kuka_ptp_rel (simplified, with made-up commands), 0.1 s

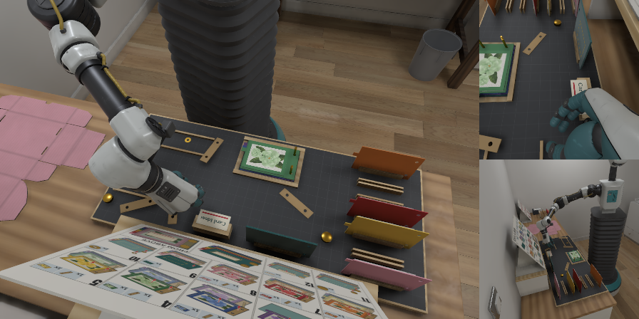R joints -11 73 76 103 -63 -10, 316 -554 87, -31 44 -84, 94 -2 -35, 19, tips 15 30 124, 24 64 125, 6 64 126, -10 40 66, -21 40 59. Torso joints 428. Base. Camera 621 -739 725, -34 41 -85, 80 60 -3

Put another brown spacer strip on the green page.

PTP_REL {A1 -1.64, A2 1.15, A3 -0.57, A4 3.25, A5 1.89, A6 -5.80}
GRIP(19.0)
